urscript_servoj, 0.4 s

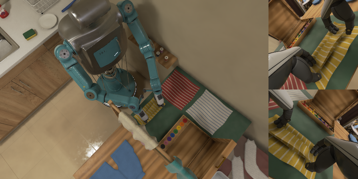R joints 47 6 -50 60 17 -66 42, 565 -84 823, -17 0 -98, 98 -2 -17, 34, tips 15 22 124, 21 71 125, 4 72 125. L joints 43 5 -41 62 17 -66 24, 556 78 823, -17 3 -98, -97 19 18, 35, tips 15 -22 124, 21 -71 125, 4 -72 125. Torso joints 381. Base. Camera 807 -276 2226, -30 19 -94, 66 75 -6
servoj([0.8178, 0.1118, -0.8742, 1.0415, 0.3018, -1.1574, 0.7348]) # right
rq_move(163) # right
set_thumb([0.015, 0.022, 0.124]) # right
set_index([0.021, 0.071, 0.125]) # right
set_middle([0.004, 0.072, 0.125]) # right
servoj([0.7423, 0.0830, -0.7212, 1.0855, 0.2899, -1.1449, 0.4200]) # left
rq_move(163) # left
set_thumb([0.015, -0.022, 0.124]) # left
set_index([0.021, -0.071, 0.125]) # left
set_middle([0.004, -0.072, 0.125]) # left
set_torso([0.381])
set_base([0.000, 0.000, 0.0000])

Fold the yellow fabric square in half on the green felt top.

servoj([0.7850, 0.1381, -0.8763, 1.1165, 0.2898, -1.1881, 0.7551]) # right
rq_move(161) # right
set_thumb([0.015, 0.022, 0.125]) # right
set_index([0.021, 0.072, 0.125]) # right
servoj([0.7095, 0.0978, -0.7261, 1.1466, 0.2760, -1.1706, 0.4399]) # left
rq_move(162) # left
set_thumb([0.015, -0.022, 0.125]) # left
set_index([0.021, -0.071, 0.126]) # left
set_middle([0.004, -0.071, 0.126]) # left
